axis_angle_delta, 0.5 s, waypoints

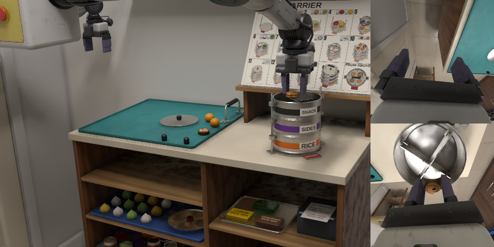R 431 -619 187, 0 0 -100, 19 -98 0, 38. L 559 300 238, 0 0 -100, 0 -100 0, 94. Base. Camera -860 -1215 532, 76 58 -29, 60 -80 -5

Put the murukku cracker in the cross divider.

right position: 0.0 0.0 -1.4; gripper: 3.5
left position: 0.0 0.0 0.0
base: 0.0 0.0 0.0
